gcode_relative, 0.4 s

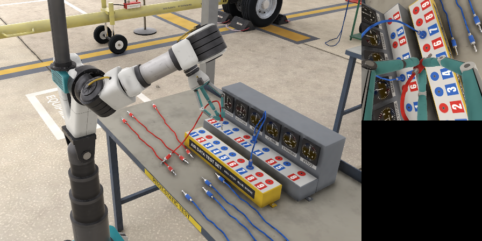R 501 -252 255, 29 -52 -80, -50 63 -59, 10, tips 0 -12 198, 7 4 198, -13 9 199. Base. Camera -407 -1311 1020, 49 72 -49, 83 -56 1

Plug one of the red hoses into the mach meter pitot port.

G91 G1 X83.1 Y32.9 Z-68.7 A20.6 B-9.0 C-0.8 S0.0
